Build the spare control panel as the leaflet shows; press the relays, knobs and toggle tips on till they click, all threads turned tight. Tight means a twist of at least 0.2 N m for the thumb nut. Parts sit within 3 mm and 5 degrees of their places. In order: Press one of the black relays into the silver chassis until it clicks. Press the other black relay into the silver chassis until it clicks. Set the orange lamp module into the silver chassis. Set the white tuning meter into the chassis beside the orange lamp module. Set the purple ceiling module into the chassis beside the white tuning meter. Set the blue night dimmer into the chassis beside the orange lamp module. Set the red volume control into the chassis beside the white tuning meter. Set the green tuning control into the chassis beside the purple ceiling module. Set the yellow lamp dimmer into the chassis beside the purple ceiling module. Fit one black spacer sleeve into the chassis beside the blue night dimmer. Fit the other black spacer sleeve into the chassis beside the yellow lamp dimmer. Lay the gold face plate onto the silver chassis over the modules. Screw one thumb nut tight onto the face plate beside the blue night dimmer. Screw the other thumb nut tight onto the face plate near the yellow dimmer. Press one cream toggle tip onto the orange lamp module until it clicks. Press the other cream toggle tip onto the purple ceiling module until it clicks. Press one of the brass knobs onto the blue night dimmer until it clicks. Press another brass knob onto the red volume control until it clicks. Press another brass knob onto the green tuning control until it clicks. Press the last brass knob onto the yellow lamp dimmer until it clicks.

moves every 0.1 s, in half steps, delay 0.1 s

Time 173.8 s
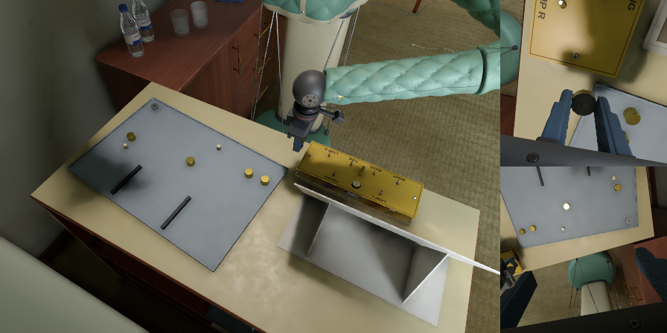C555 R446579412500600500415500553110e385540522 L544686392500600501461501408026e665594391

L599498458498468500500e582500549
L602498457500468500500e579494550
L600496456500468500500
L602496457500468498500
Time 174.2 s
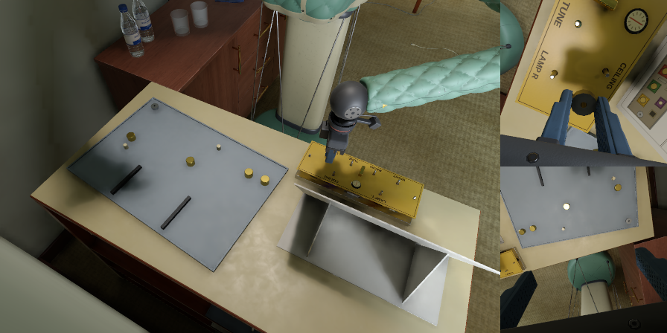C555 R446579412500600500415500553110e385540522 L565687382500600500484500401026e684593403

L599496458500470498500
L602498457500468500500
L602496455498468500500
L600496456498470498500
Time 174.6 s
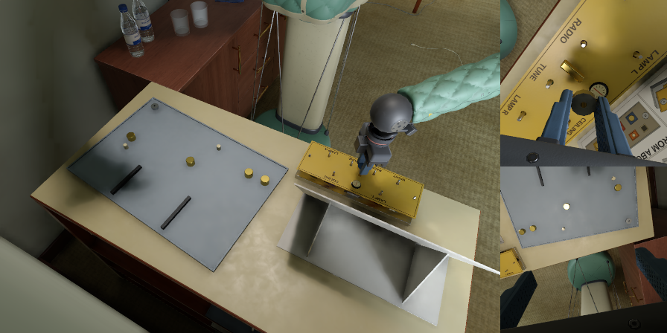C555 R446579412500600500415500553110e385540522 L587687372500600501507501400026e700593416

L599496458500474498500
L602496457500480500500
L598498456500484500500
L584500464498490500500
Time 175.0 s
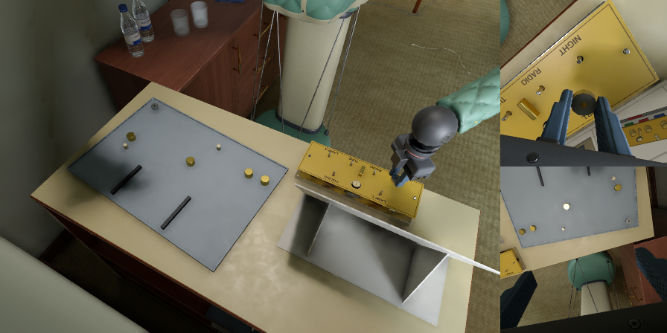C555 R446579412500600500415500553110e385540522 L605687364500600501521501402026e708592425

L569502472498494500500
L545502481
L526504490
L509502497500500498500
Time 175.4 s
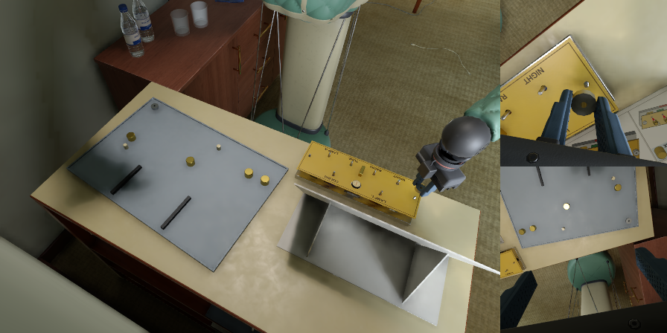C555 R446579412500600500415500553110e385540522 L618688358499600500525500403026e713591432

hold
hold
hold
hold
hold
